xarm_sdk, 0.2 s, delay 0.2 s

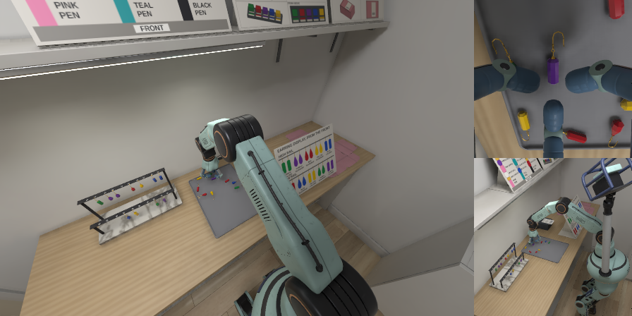R 605 -25 42, 4 -6 -100, -81 58 -7, 24, tips 0 -21 132, 17 10 133, -17 10 133. Base. Camera 42 167 739, 61 -38 -70, -53 -85 0
arm.set_servo_cartesian([605.4, -24.8, 41.6, -176.2, -1.3, -125.9])
arm.set_gripper_position(145)
arm.move_thumb(0.0, -20.5, 132.4)
arm.move_index(17.2, 10.0, 132.8)
arm.move_middle(-17.0, 10.2, 132.8)
base.move(0.0, 0.0, 0.0)

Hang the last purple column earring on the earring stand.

arm.set_servo_cartesian([607.1, -11.8, 15.3, -177.6, 1.1, -125.8])
arm.move_thumb(0.0, -20.0, 132.2)
arm.move_index(17.3, 10.0, 132.7)
arm.move_middle(-16.9, 10.0, 132.5)
base.move(0.1, 0.0, 0.0)
